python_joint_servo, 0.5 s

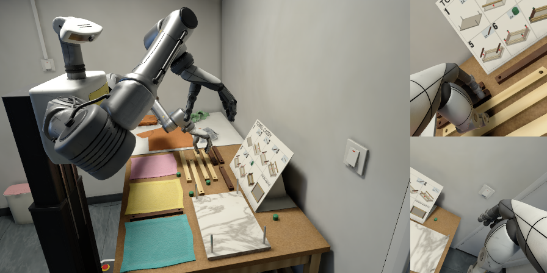R joints 73 78 -28 118 -96 100 -126, 499 -258 515, 0 0 -100, 100 0 0, 104, tips 9 -10 133, 25 112 135, 7 113 135, -11 113 131. L joints 16 78 -57 129 13 -59 87, 491 379 94, 0 0 -100, -99 -17 0, 28, tips 15 -29 134, 25 -73 135, 6 -73 136, -11 -74 131. Torso joints 786. Base. Camera 465 -1010 771, 3 92 -39, 100 -4 -2
right.servo_j([1.275, 1.366, -0.487, 2.058, -1.678, 1.751, -2.206])
right.gripper.move(0.104)
right.move_thumb(0.009, -0.010, 0.133)
right.move_index(0.025, 0.112, 0.135)
right.move_middle(0.007, 0.113, 0.135)
right.move_ring(-0.011, 0.113, 0.131)
left.servo_j([0.283, 1.368, -0.990, 2.255, 0.223, -1.034, 1.526])
left.gripper.move(0.028)
left.move_thumb(0.015, -0.029, 0.134)
left.move_index(0.025, -0.073, 0.135)
left.move_middle(0.006, -0.073, 0.136)
left.move_ring(-0.011, -0.074, 0.131)
torso.move(0.786)
base.move(0.000, 0.000, 0.000)

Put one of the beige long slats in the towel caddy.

right.servo_j([1.277, 1.366, -0.487, 2.057, -1.678, 1.753, -2.206])
left.servo_j([0.212, 1.343, -1.010, 2.169, 0.120, -0.945, 1.559])
left.move_thumb(0.015, -0.028, 0.134)
left.move_index(0.025, -0.073, 0.136)
